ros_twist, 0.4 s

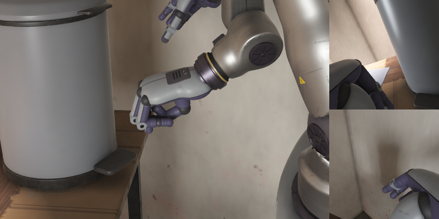R 476 -181 253, 58 19 -79, 41 -91 8, 106, tips 16 -12 136, 28 115 137, 5 116 138, -18 116 134. L 365 134 158, 34 -7 -94, -79 -57 -24, 0, tips 24 -48 88, 22 -52 137, 5 -36 99, -11 -31 89. Camera -38 900 583, 40 -82 -41, -90 -43 -2

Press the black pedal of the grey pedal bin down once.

right_twist: {linear: {x: 0.000, y: 0.000, z: 0.000}, angular: {x: 0.00, y: 0.00, z: 0.00}}
right_gripper: {position: 0.106}
right_thumb: {thumb_x: 0.000, thumb_y: 0.000, thumb_z: 0.000}
right_index: {index_x: 0.000, index_y: 0.000, index_z: 0.000}
right_middle: {middle_x: 0.000, middle_y: 0.000, middle_z: 0.000}
right_ring: {ring_x: 0.000, ring_y: 0.000, ring_z: 0.000}
left_twist: {linear: {x: -0.007, y: 0.002, z: 0.004}, angular: {x: 0.00, y: 0.00, z: 0.00}}
left_gripper: {position: 0.000}
left_thumb: {thumb_x: -0.001, thumb_y: -0.001, thumb_z: 0.006}
left_index: {index_x: 0.000, index_y: -0.007, index_z: 0.003}
left_middle: {middle_x: 0.000, middle_y: 0.001, middle_z: 0.003}
left_ring: {ring_x: 0.000, ring_y: 0.000, ring_z: 0.000}
